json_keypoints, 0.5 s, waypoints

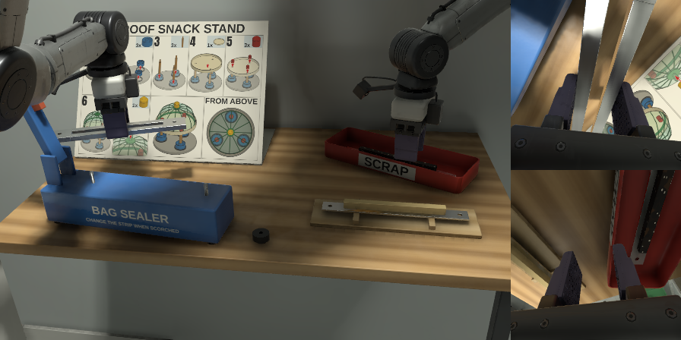R 6 -260 80, 0 0 -100, 51 -86 0, 38. L 322 170 127, 0 0 -100, 93 -37 0, 41. Base. Camera -597 407 488, 77 -44 -45, -52 -85 -5
{"right": {"points": [5.9, -259.9, 199.7, -9.1, -235.1, 79.7, 20.4, -285.1, 79.7]}, "left": {"points": [321.9, 170.1, 247.3, 350.3, 159.1, 127.2, 293.3, 181.7, 127.3]}, "base": [0.0, 0.0, 0.000]}

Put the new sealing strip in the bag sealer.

{"right": {"points": [-76.3, -175.3, 198.4, -97.3, -155.9, 78.3, -54.9, -195.6, 78.5]}, "left": {"points": [322.0, 170.2, 248.0, 346.7, 160.7, 127.9, 297.3, 180.3, 128.0]}}
